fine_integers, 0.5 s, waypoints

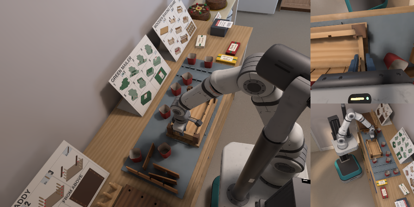R 174 420 84, 0 0 -100, -97 23 0, 21. Base. Camera -346 291 1033, 56 26 -79, 23 -96 -15
17361,42026,8400,-19460,24584,15,2072,0,0,0

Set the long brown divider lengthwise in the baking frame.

11608,45471,12018,-19507,24636,3,1772,-5,1,0
